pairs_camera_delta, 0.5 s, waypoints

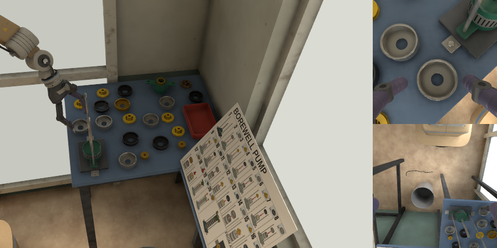R -486 -32 809, -11 66 74, -28 -74 61, 126, tips 0 -74 146, 0 74 147. L -374 -22 1344, 36 75 55, -41 66 -63, 64, tips 0 40 146, 0 -40 147. Base. Camera 1080, 11 -66 -75

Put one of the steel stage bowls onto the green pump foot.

R: position x=+0 y=+0 z=+0 rotation rx=+0.1 ry=+0.0 rz=+0.0 | L: position x=-3 y=+23 z=+21 rotation rx=-0.5 ry=-0.2 rz=-0.5 grip=-10 thumb thumb_x=+0 thumb_y=-5 thumb_z=+0 index index_x=+0 index_y=+5 index_z=+0
